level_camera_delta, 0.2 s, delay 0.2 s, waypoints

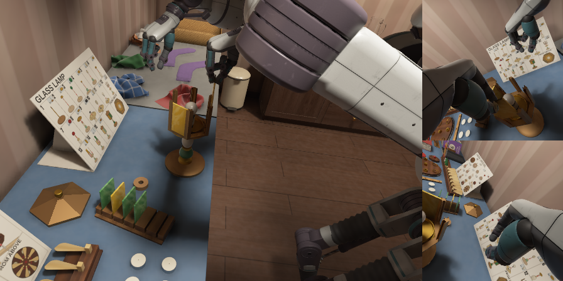R -132 412 914, -7 100 -7, -70 -10 -71, 3, tips 21 41 153, 24 75 155, 9 54 93. L 66 366 773, -9 100 -2, 98 9 17, 0, tips 21 -50 153, 25 -68 155, 9 -56 78. Base. Camera 1481, 8 61 79, 99 -14 0

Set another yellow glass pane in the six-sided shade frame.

R500500500500502499501t500500500i500500500m500500500 L502569503501500499500t502488496i502513495m500501501 B500499500
